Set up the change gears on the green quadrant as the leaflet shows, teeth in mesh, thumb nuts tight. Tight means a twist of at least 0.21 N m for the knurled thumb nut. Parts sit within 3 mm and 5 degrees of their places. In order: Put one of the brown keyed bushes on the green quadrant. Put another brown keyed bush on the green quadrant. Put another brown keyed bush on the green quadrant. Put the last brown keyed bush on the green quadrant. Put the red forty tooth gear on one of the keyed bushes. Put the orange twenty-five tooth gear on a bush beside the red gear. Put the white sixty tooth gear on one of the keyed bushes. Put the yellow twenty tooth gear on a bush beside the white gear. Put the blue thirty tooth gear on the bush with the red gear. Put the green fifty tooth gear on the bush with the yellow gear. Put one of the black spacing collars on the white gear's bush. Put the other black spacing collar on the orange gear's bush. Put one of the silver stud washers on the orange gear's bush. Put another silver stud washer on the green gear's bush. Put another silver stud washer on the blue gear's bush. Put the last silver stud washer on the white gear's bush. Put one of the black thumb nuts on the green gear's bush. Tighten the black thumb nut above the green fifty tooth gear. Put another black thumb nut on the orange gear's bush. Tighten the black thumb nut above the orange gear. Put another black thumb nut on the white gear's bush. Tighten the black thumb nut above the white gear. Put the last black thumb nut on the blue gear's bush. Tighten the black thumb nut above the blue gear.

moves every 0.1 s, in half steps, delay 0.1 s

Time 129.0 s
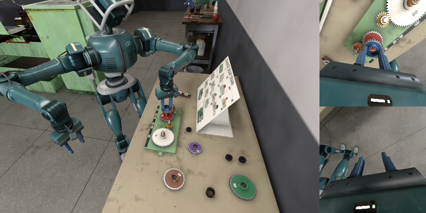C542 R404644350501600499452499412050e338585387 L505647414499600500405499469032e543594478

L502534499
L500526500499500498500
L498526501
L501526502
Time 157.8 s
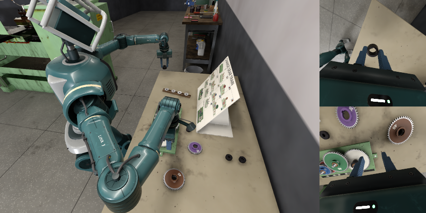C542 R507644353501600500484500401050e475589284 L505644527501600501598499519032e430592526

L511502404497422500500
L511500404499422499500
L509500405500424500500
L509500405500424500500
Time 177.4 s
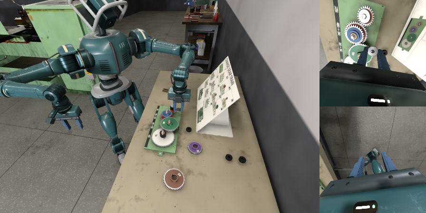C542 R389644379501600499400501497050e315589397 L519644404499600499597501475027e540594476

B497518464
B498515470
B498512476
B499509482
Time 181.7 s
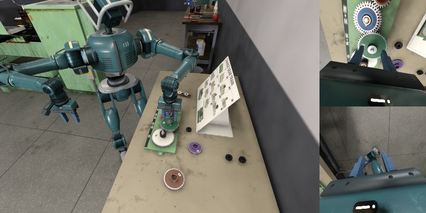C542 R382644388500600499400501509050e312589415 L510648399499600499598501482050e545596468

L544494600500440500500
L545500604501436502500
L545500604501436502500
L545500604501438502500
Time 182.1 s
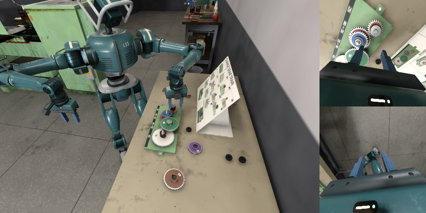C542 R382644389500600499400501509050e312589415 L520646420499600499596501527050e554595491

L546502605503438500500
L546502605503436500500
L545502604500438500500
L545510604500442500500
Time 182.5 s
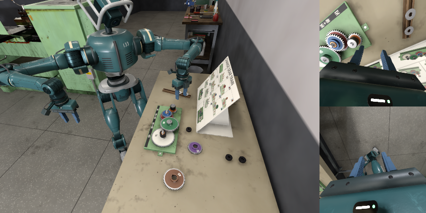C542 R382644388500600499400501509050e312589415 L530646443499600499573501569050e556594517

L544520602503450500500
L538532589503464500500
L532540573500478500500
L522534550500490500500
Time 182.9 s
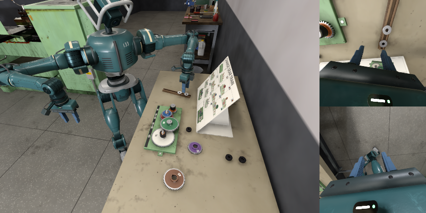C542 R382644389500600499400501509050e312589415 L539652464499600499546501589050e550591540

L512522529
L505512512
hold
hold
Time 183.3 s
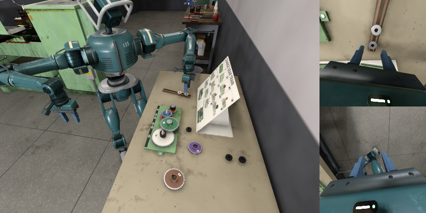C542 R382644389500600499400500509050e312589415 L541656470499600499544501590050e548590544

hold
hold
L502524499500498500500
L502548499
L500550500
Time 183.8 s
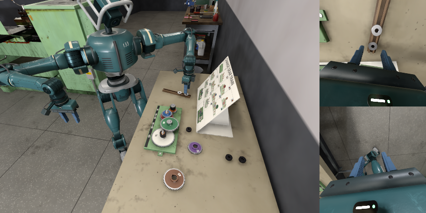C542 R382644389500600499400500509050e312589415 L541661469499600499543501590050e549591542

L500536500
L498520501
hold
hold
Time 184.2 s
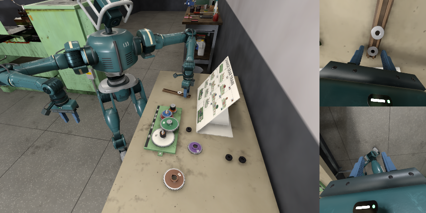C542 R382644389500600499400500509050e312589415 L541666469499600499543501590050e549591541

L500498500500498500460
L502500499500498500460
L502500499500500500460
L500500500500500500463
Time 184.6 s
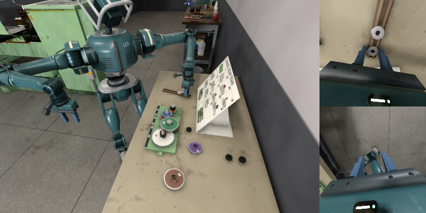C542 R382644389500600499400500509050e312589415 L541666469499600499542501591028e550591541

hold
hold
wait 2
L500480500
L497456497
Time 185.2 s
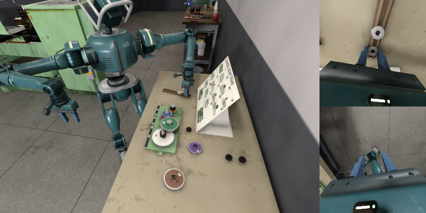C542 R382644389500600499400500509050e312589415 L541666469499600499542501591027e549591542

L491430487
L482418470
L464434444501498502500
L449460420501496502500e535514403
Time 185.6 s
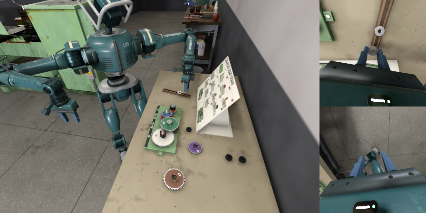C542 R382644389500600499400500509050e312589415 L538651465500600499542501591027e552592536

L440482406500496500500e532510385
L439496405500496500500
L439502405500496500500
L437500403498496501500
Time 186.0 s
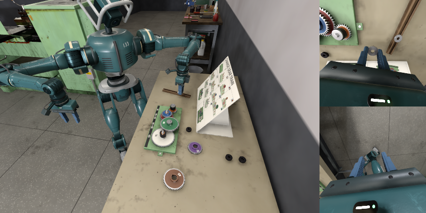C542 R382644389500600499400500509050e312589415 L525647445499600500539500592027e556594509

L437500403498496501500
L439500405499494498500
L444502411
L450504424498498501500
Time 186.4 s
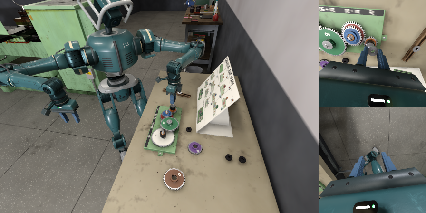C542 R382644388500600499400500509050e312589415 L512647424500600500536500593027e552597483

L465506448498498501500
L482506470e487494469
L494504490e495492488
L497500497e500502500
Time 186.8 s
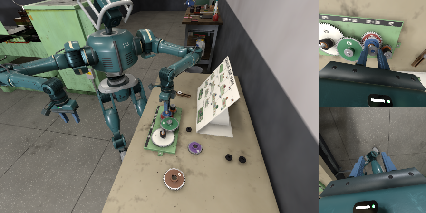C542 R382644389500600499400500509050e312589415 L505648414499600500535500594027e548596475

L500500500e500500500
Le500498500
hold
hold
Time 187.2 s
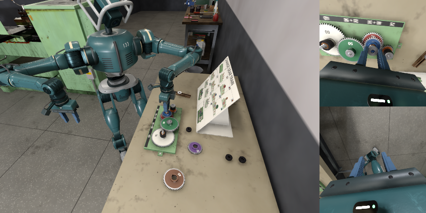C542 R382644388500600499400500509050e312589415 L505648413499600500535500594027e548597475

hold
hold
L503510500
L503520500
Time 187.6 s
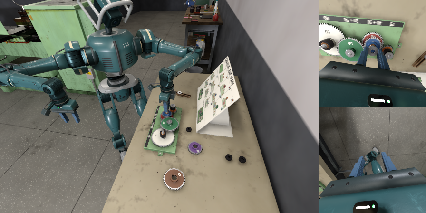C542 R382644389500600499400500509050e312589415 L505649414499600500535500594027e548597475

L503522500
L500520500
L500518500
L500514500
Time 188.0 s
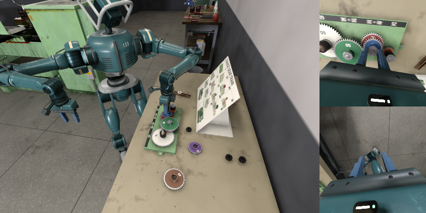C542 R382644389500600499400500509050e312589415 L505654414499600500535500594027e548599475

L500508500
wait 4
L497504500
hold
L497504500
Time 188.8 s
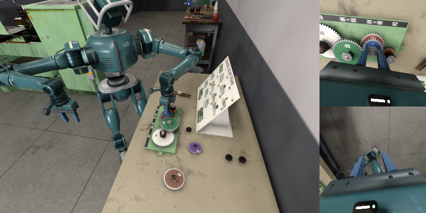C542 R382644389500600499400500509050e312589415 L505654413499600500535500594027e548599475

L497504500500500500523
hold
hold
hold
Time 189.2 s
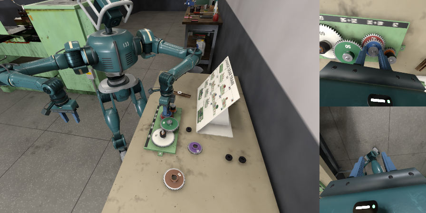C542 R382644388500600499400500509050e312589415 L505655413499600500535500594043e548600475

hold
hold
hold
hold
L500480500
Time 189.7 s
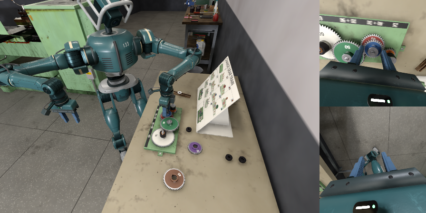C542 R382644389500600499400500509050e312589415 L505655413499600500535500594050e548600475

L502464506
L513460531500502500500
L524466561
L534480585500504500500
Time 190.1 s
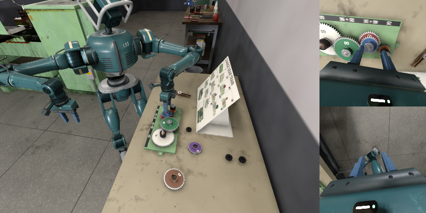C542 R382644388500600499400500509050e312589415 L508647420499600500535500594050e551596482

L537492595500506500500
L541498599500506500500
L543500601501504502500
L540502601501504502500
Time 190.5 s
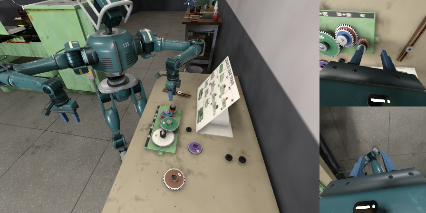C542 R382644389500600499400501509050e312589415 L516646442499600499539501592050e556595506

L540504601500506500500
L541512599502506499500
L539522596503504500500
L534532585
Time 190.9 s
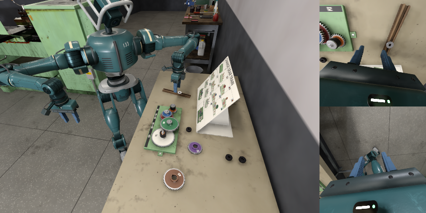C542 R382644389500600499400501509050e312589415 L525649464499600499542501591050e552592534

L528538569500502500500
L519532547
L509522526
L504510510
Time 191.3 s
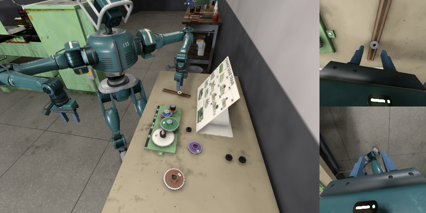C542 R382644389500600499400500509050e312589415 L529656474499600499543502590050e547589547

hold
L500500500
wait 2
L502526499
L503548500
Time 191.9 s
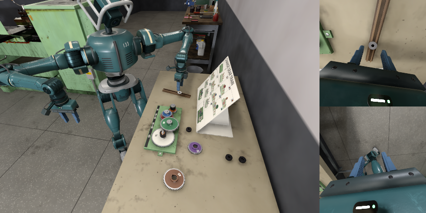C542 R382644389500600499400500509050e312589415 L530658475499600499543501590050e547589547

L501550502
L500538500502500499500
L499520498
L500506500
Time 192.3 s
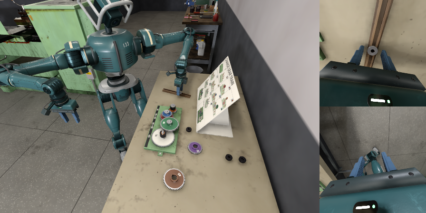C542 R382644388500600499400500509050e312589415 L530666475499600500543500590050e548590544

hold
L500500500500500500460
L500500500500500500460
L500500500500498500460
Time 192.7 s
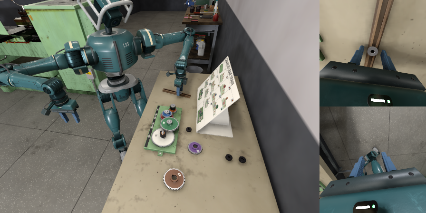C542 R382644388500600499400500509050e312589415 L530667475499600500543500590040e548590544

L500500500500500500460
hold
hold
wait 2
L500480500
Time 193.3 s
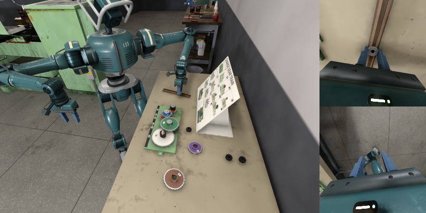C542 R382644389500600499400500509050e312589415 L530666475499600500543500590027e548590544

L500456497
L495430485500498500500
L490418467
L479434436
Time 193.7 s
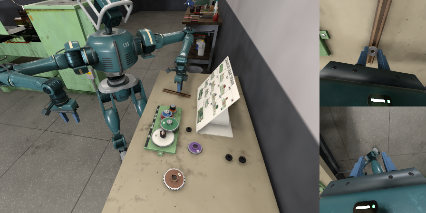C542 R382644389500600499400500509050e312589415 L529655473500600500542501591027e549590543

L472460410500498500500
L469482394498496501500e536516371
L467494388e524512366
L465498390500498500500e512510368
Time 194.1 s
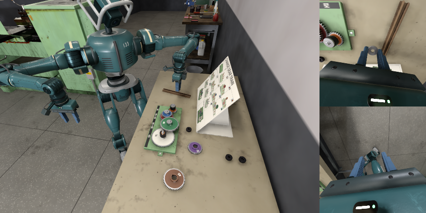C542 R382644388500600499400500509050e312588415 L523647453499600500541500591027e556594517

L467502391500496500500e499512374
L467502391e490510384
L465500390497498500500e480508388
L465500390497498500500e472506395
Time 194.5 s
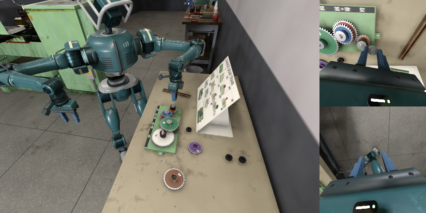C542 R382644388500600499400500509050e312588415 L516647429499600501539500592027e554596489

L467500391497496500500e462502395
L467500391e455498399
L467500391
L467500391497498500500
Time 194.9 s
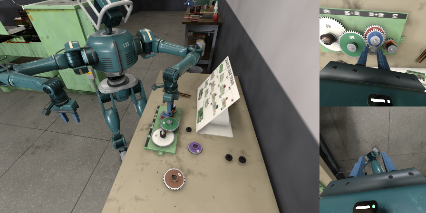C542 R382644389500600499400500509050e312589415 L508647405499600500537500593027e544596467

L468502393498496501500
L472504400
L476506415499498498500
L483506441
